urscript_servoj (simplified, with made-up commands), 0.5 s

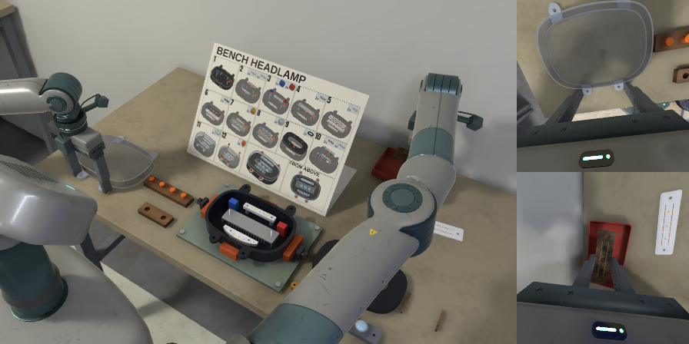R joints 99 11 -98 31 -85 78 -73, 900 -200 71, 30 2 -95, -95 -4 -30, 37. L joints 128 87 -119 137 98 -94 56, 366 431 14, 0 -1 -100, 10 -99 1, 98. Torso joints 560. Camera -15 -396 840, 57 44 -70, 63 -78 2
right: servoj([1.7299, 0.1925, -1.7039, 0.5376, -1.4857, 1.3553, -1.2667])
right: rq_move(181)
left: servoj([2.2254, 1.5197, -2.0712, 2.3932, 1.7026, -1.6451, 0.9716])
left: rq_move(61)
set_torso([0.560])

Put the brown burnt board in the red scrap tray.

right: servoj([1.7113, 0.1760, -1.7069, 0.5100, -1.4938, 1.3308, -1.2748])
right: rq_move(253)
left: servoj([2.2266, 1.5218, -2.0701, 2.3949, 1.7012, -1.6448, 0.9714])
left: rq_move(81)
